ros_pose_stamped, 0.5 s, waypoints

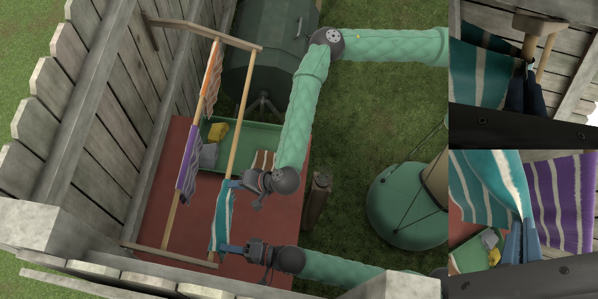R 1063 -157 526, 65 -47 -60, 49 -35 80, 2. L 1171 13 513, 80 -59 -8, 7 -5 100, 3. Base. Camera 1178 288 1820, -10 -40 -91, -91 41 -8
right_pose: {position: {x: 1.0630, y: -0.1570, z: 0.5259}, orientation: {x: 0.797, y: 0.409, z: 0.203, w: 0.396}}
right_gripper: {position: 0.0025}
left_pose: {position: {x: 1.1706, y: 0.0126, z: 0.5127}, orientation: {x: 0.656, y: 0.334, z: 0.305, w: 0.604}}
left_gripper: {position: 0.0029}
base: {forward: 0.0000, left: 0.0000, turn_left: 0.000}

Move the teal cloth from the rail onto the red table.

right_pose: {position: {x: 1.0602, y: -0.1546, z: 0.5298}, orientation: {x: 0.797, y: 0.408, z: 0.203, w: 0.395}}
right_gripper: {position: 0.0000}
left_pose: {position: {x: 1.1697, y: 0.0133, z: 0.5195}, orientation: {x: 0.672, y: 0.341, z: 0.298, w: 0.586}}
left_gripper: {position: 0.0000}
